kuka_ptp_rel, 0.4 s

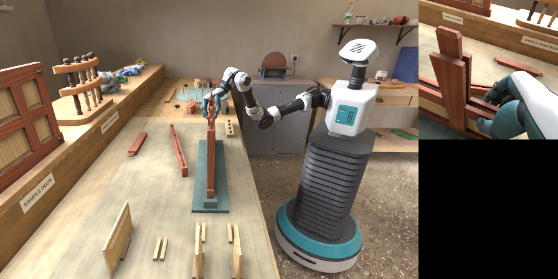R joints 73 36 82 19 -101 47, 623 -502 206, 37 27 -89, 61 -79 2, 20, tips 15 28 124, 21 63 126, 4 63 126, -12 62 122, -29 59 110. Torso joints 211. Base. Camera 1471 102 598, -73 -53 -44, -59 81 1

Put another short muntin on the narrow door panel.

PTP_REL {A1 -0.02, A2 0.01, A3 0.11, A4 0.01, A5 -0.07, A6 0.04}
GRIP(33.8)
SET_thumb({thumb_x 0.1, thumb_y -12.0, thumb_z 1.3})
SET_index({index_x -0.1, index_y 11.7, index_z 1.1})
SET_middle({middle_x 0.0, middle_y 9.2, middle_z 0.3})
SET_ring({ring_x 0.5, ring_y 11.3, ring_z 0.2})
SET_little({little_x -0.4, little_y 13.7, little_z 0.1})
